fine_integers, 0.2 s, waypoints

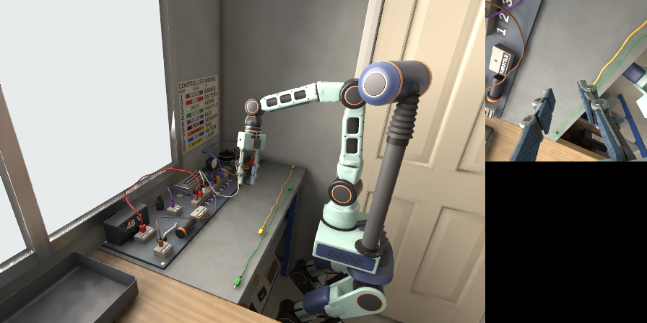R 397 108 174, -3 28 -96, -71 -68 -18, 40. Base. Camera 47 1017 678, 35 -85 -40, -92 -39 3
39683,10776,17414,-26626,11051,1957,3996,0,0,0

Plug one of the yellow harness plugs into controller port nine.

35765,11636,15621,-24294,12864,4678,3996,16,0,0
